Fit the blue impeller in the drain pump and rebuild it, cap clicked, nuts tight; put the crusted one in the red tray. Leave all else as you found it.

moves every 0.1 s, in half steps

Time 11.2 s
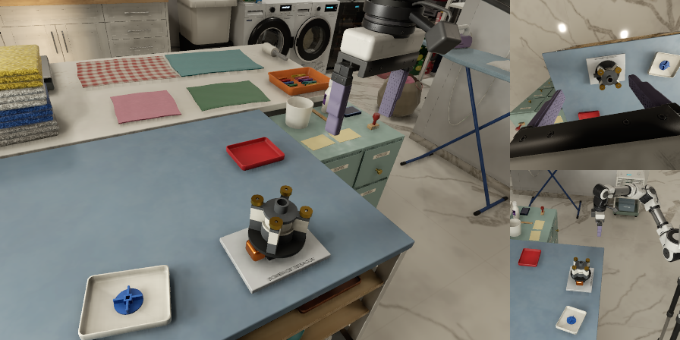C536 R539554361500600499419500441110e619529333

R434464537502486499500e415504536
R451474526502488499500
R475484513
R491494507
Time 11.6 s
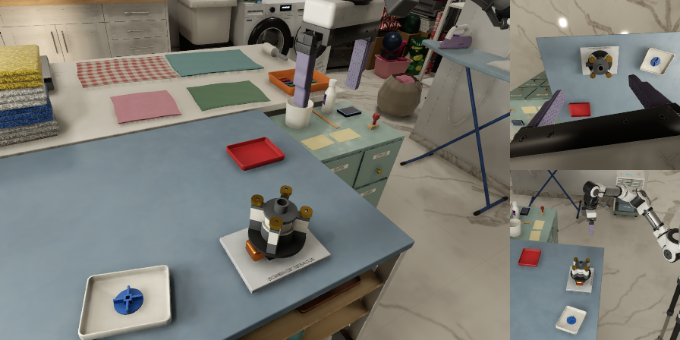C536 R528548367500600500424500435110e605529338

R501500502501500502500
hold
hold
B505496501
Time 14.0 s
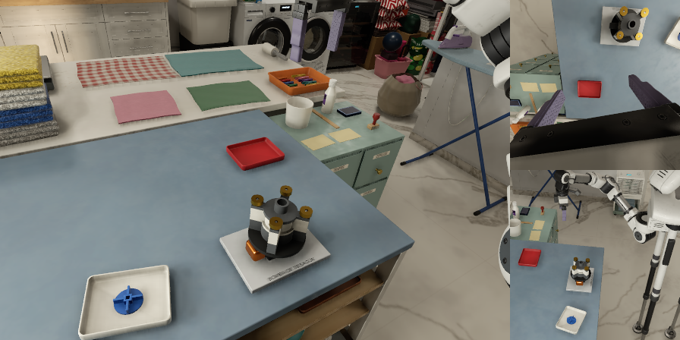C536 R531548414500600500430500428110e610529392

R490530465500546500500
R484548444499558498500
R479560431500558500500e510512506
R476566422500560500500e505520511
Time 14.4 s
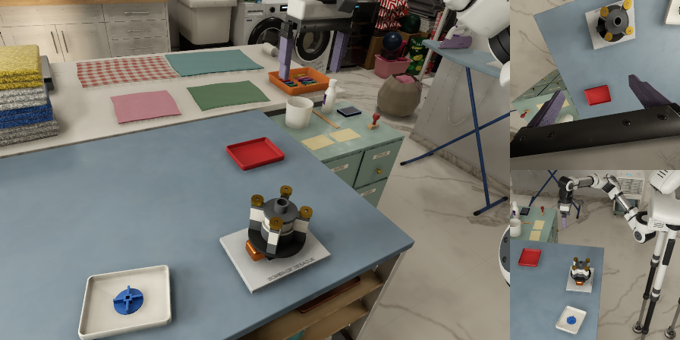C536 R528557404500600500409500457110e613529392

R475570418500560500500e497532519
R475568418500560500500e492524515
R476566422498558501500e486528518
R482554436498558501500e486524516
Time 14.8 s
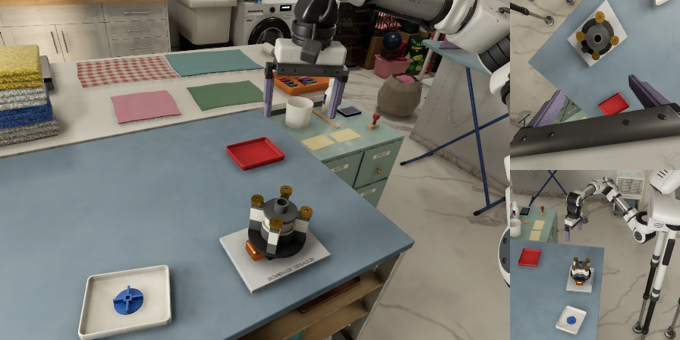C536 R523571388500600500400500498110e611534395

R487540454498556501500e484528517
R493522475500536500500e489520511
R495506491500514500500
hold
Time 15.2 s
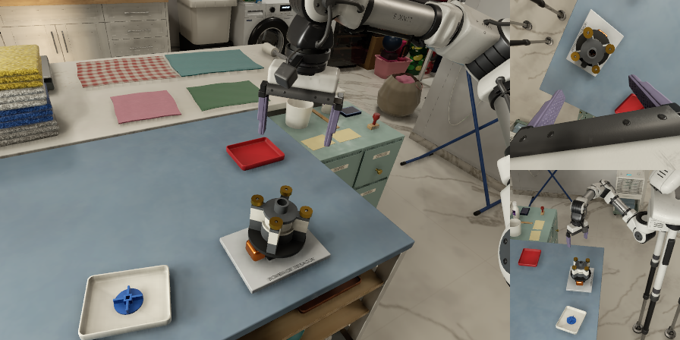C536 R522577381500600500403500524110e609537397

R500500500
R500502500500506500460
R501506502500544500460e507492494
R501510502500584500460e508498498
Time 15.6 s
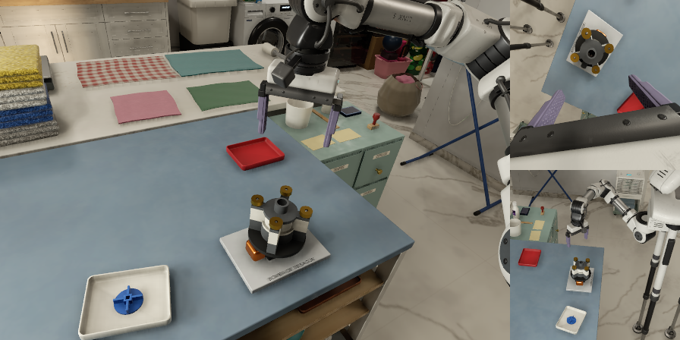C536 R521577381500600500406500535110e609537397

R502516501500608500500e505508503
R501522502500612500500e505506503
R501528504500612500460e504516507
R502532506502612499460e504516507
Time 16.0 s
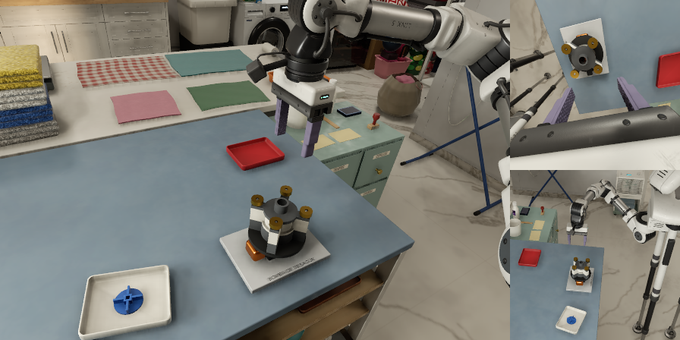C536 R522581382500600500457500590070e610538397

R504538505500612500470e502520508
R502540506500612500500e507512504
R501542504500612500500e506518507
R504544505502612499500e505514505
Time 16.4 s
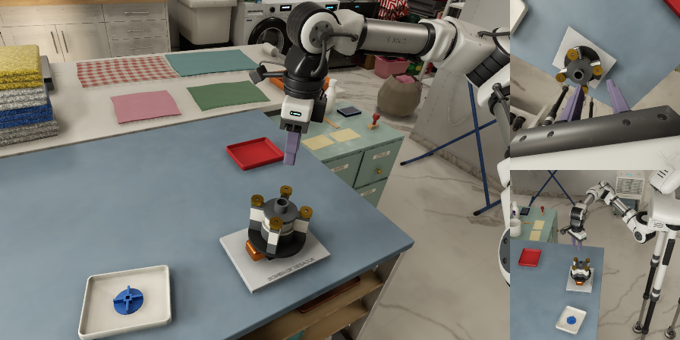C536 R522589383500600500534500594040e611542399

R504544505500612500500e507524509
R503542503500612500500e505510503
R501540504500612500500e500518506
R501534502501612498500e499508504
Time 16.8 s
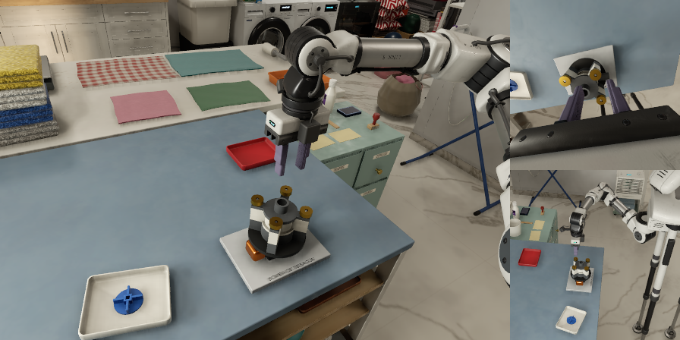C536 R523598384500600500591500542040e612545400

R500530500500612500500e500502500
R500524500500612500500e501508502
R500520500500612500500e502500499
R500514500500606500500e500484494
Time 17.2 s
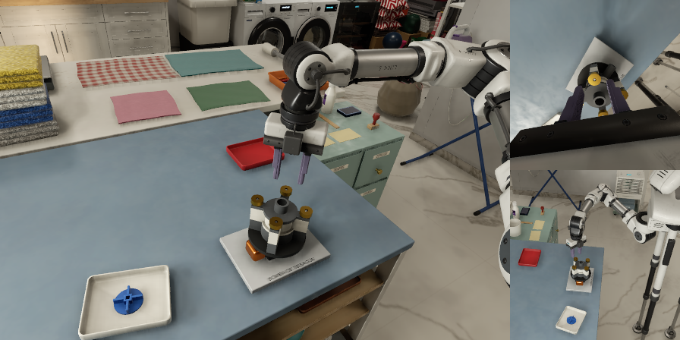C536 R523603384500600500594500465040e612546400

R500508500500570500500
R500502500500528500500
hold
hold
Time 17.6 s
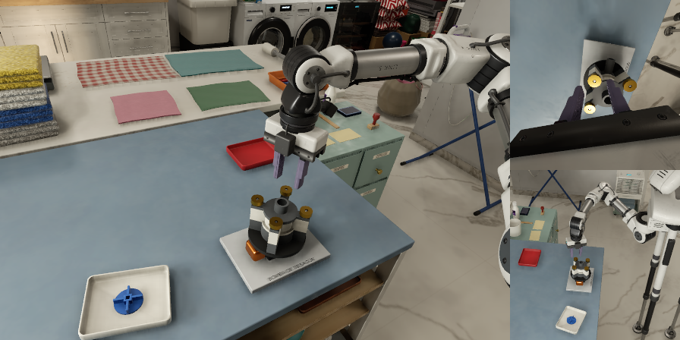C536 R522604384500600500579500438040e612544399

R501518502
R501536504
R501544502
R500536500
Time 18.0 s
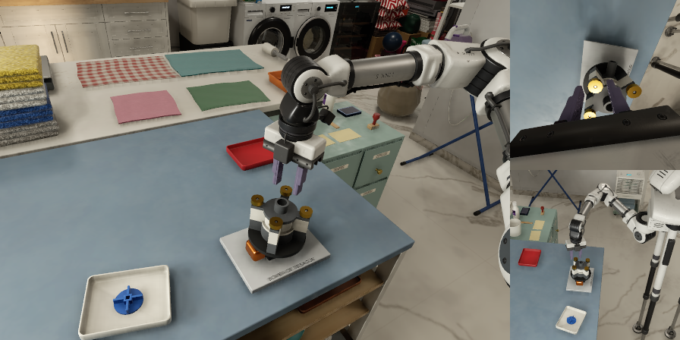C536 R523609385500600500579500438040e612546400

R502520499
hold
hold
R500500500500500500460
hold
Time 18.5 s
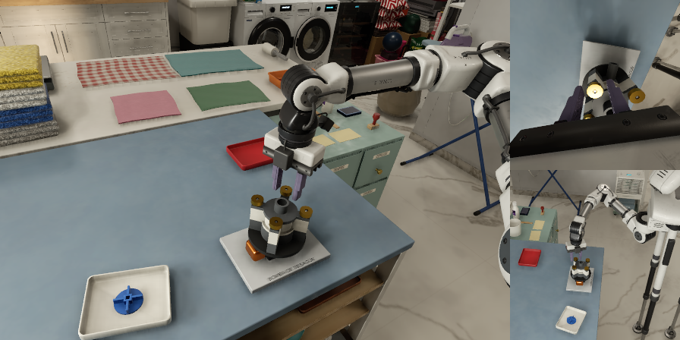C536 R523613385500600500579500438040e612547400

hold
hold
hold
R500500500
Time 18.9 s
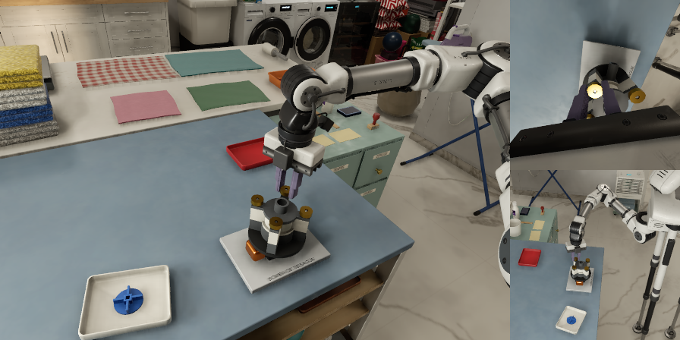C536 R523613385500600500579500438023e612547400

hold
hold
R500500500500452500500
R500500500500402500500
R500500500500376500500e497542513
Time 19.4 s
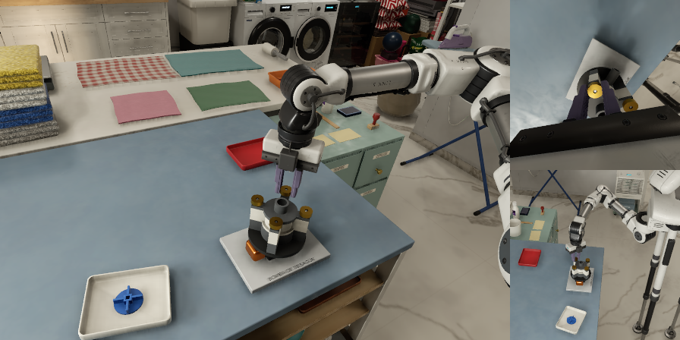C536 R523613385500600500594500466023e612549401

R500500500500374500500
R500500500500374500500
R500500500500376500500
R502500499500376500500
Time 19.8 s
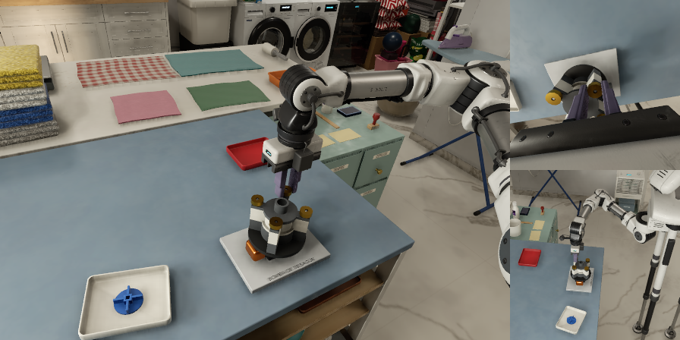C536 R522612385500600500580500560023e611557403

R502500499498374501500e498536507
R502500499498374501500
R502500499498374501500
R502500499498374501500
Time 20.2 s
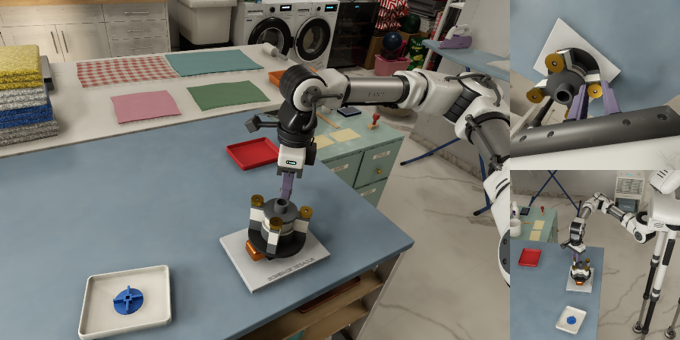C536 R522612385500600501504500600023e611563405

R502500499498374501500
R502500499498376501500e499534504
R502500501498376501500
R502500501498374501500e504494499
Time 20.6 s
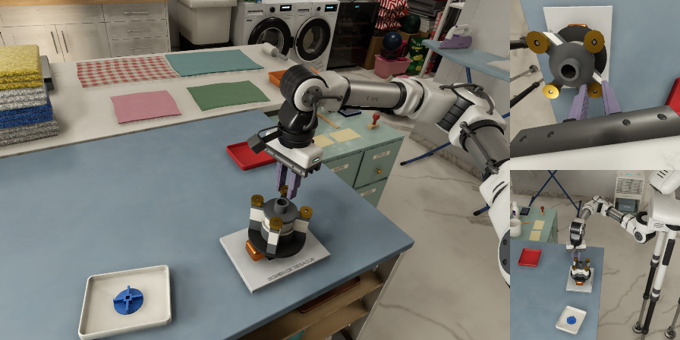C536 R522612385500600500426500567023e610569405

R502500501500374500500
R501500502500374500500
R501500502500374500500
R501500502500376500500e502494499
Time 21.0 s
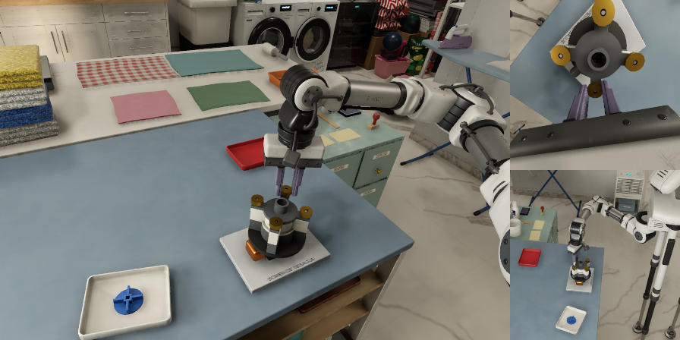C536 R523612384500600500401500484023e610569405

R501500502500376500500e506484498
R501500502500374500500
R501500502500374500500
R499500502498374501500
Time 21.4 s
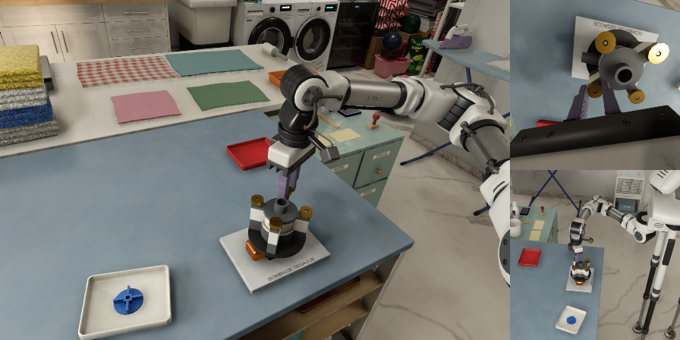C536 R523612385500600500440500420023e610569405

R498500501498384501510
R498500501498424501500
R498500501500468500500
hold
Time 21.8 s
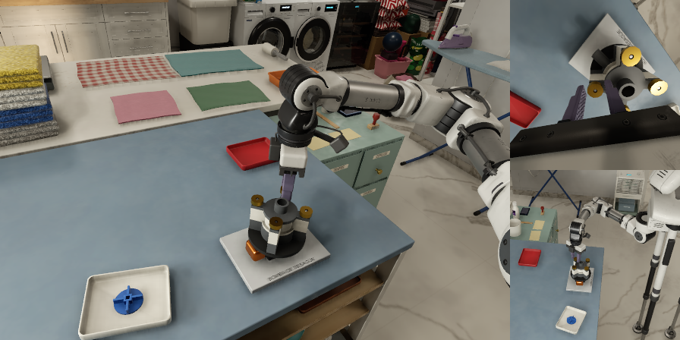C536 R523612385501600500492500400033e609571406

R500502500500508500500
R500502500498548501500
R500500500500592500500
R500500500500616500500
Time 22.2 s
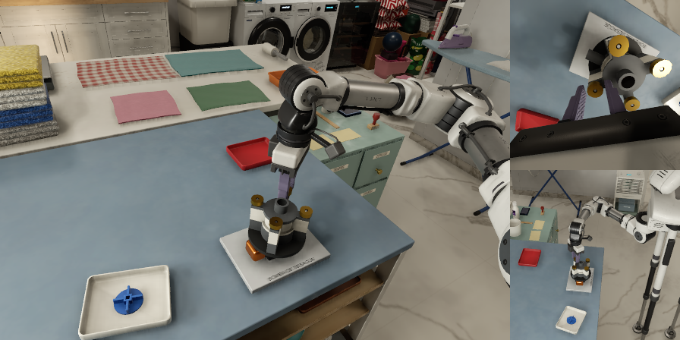C536 R523612385500600500452500412033e610570405

R500500500500620500500
R500500500500620500500
R500498500502620499500
R500500500500620500500
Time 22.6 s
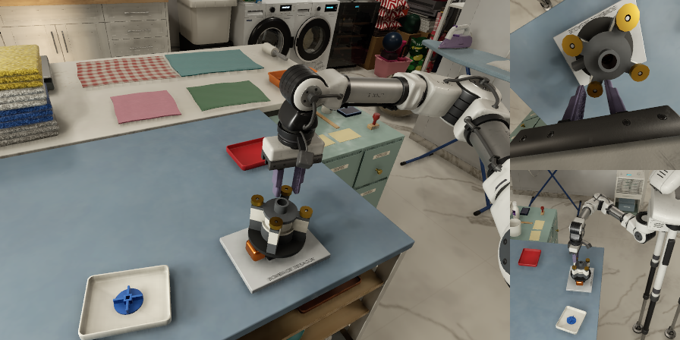C536 R523612385500600500403500478033e611564405

R500500500500620500500
R500500500500620500500
R500498500500620500500
R500500500500620500500
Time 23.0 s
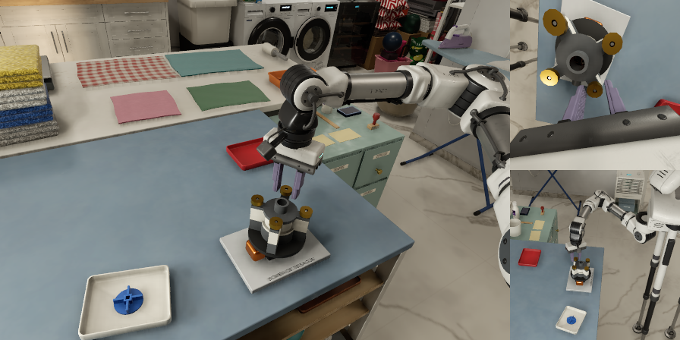C536 R523612385500600500419500558033e611559404

R501500502500620500500
R500500500500620500500
R500500500500620500500e500470492
R500498500502620499500
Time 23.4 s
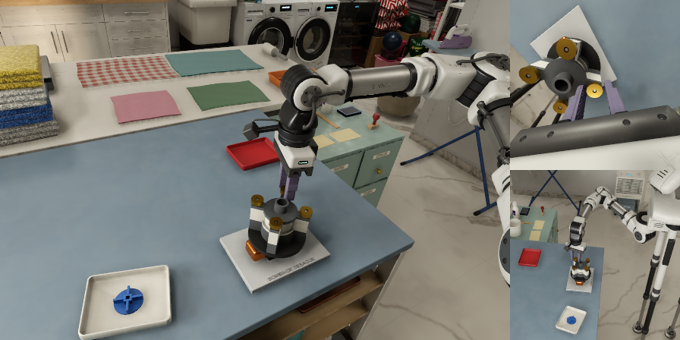C536 R523612385500600500489500599033e612552402

R500500500500620500500
R502500499500620500500
R500500500500620500500e499494498
R500500500499620498500e496502501
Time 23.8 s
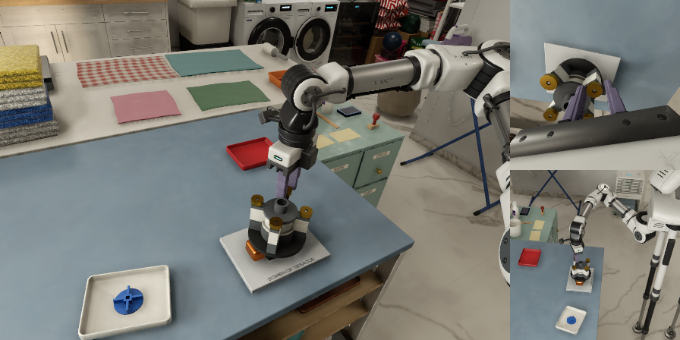C536 R523612385500600500567500574033e612547400

R500500500500620500500e500500500
R500500500500620500500e500502500
R500500500500620500500e502498499
R500500500499620498500e499510504
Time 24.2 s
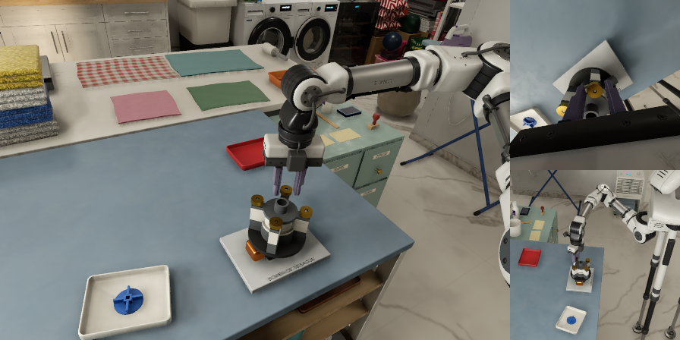C536 R523612385500600500600500499033e612547401

R500500500499620498500e498500501
R500500500500620500500
R501500502502612499467
R500498500502574499500
